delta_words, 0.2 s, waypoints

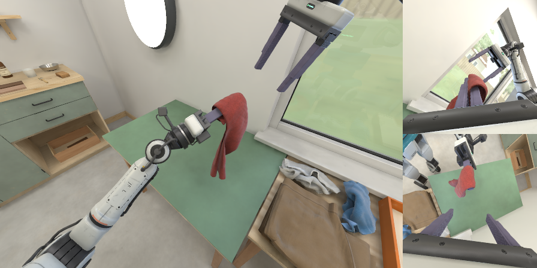R 198 147 422, -29 95 15, -36 -25 90, 100. L 100 213 387, 82 -28 49, 12 -76 -64, 4. Base. Head 0 41. Camera 629, 0 66 75, 100 0 0

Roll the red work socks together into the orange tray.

L right 9 up 2 near 6 tipnear 6 cw 4 tipright 2 close 4 B500500500
